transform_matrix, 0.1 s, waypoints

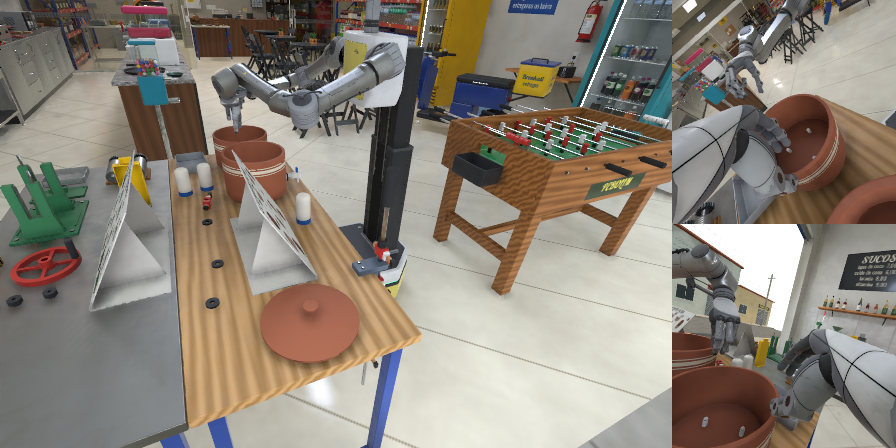R 615 -314 1041, 26 60 -75, 78 33 53, 44, tips 14 21 134, 25 80 136, 7 81 135, -11 43 72. L 639 -63 1019, 0 0 -100, 20 98 0, 43, tips 14 -21 134, 25 -81 135, 6 -80 135, -11 -43 72. Base. Camera 817 1442 1481, -34 -77 -54, -92 38 4
right matrix: -0.564 0.784 0.260 0.615 0.729 0.325 0.603 -0.314 0.388 0.529 -0.754 1.041; gripper: 0.044; thumb: 0.014 0.021 0.134; index: 0.025 0.080 0.136; middle: 0.007 0.081 0.135; ring: -0.011 0.043 0.072
left matrix: -0.980 0.199 -0.002 0.639 0.199 0.980 -0.001 -0.063 0.002 -0.001 -1.000 1.019; gripper: 0.043; thumb: 0.014 -0.021 0.134; index: 0.025 -0.081 0.135; middle: 0.006 -0.080 0.135; ring: -0.011 -0.043 0.072
base: 0.000 0.000 0.000

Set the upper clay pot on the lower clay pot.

right matrix: -0.653 0.735 0.184 0.608 0.696 0.485 0.530 -0.312 0.300 0.474 -0.828 1.037; thumb: 0.013 0.020 0.134; index: 0.025 0.081 0.136
left matrix: -0.969 0.249 -0.003 0.639 0.249 0.969 0.004 -0.069 0.004 0.003 -1.000 1.010; gripper: 0.044; index: 0.025 -0.080 0.136; middle: 0.006 -0.081 0.135
